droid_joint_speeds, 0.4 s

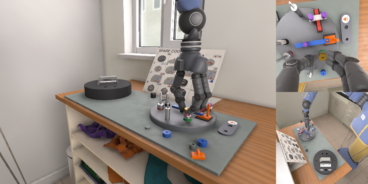R joints 120 38 -136 108 -60 13 -123, 747 -301 79, 1 -3 -100, 12 -99 3, 23, tips 0 -24 177, 15 22 179, -15 22 178. Torso joints 715. Base. Camera 362 -701 278, 43 86 -27, 89 -45 -1

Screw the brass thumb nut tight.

[0.10, -0.05, -0.17, 0.05, 0.17, 0.01, -1.42, 0.85, 0.000, 0.000, 0.000, 0.000, 0.000, 0.000, 0.000, 0.000, 0.000, 0.000, 0.000, 0.000, 0.000]
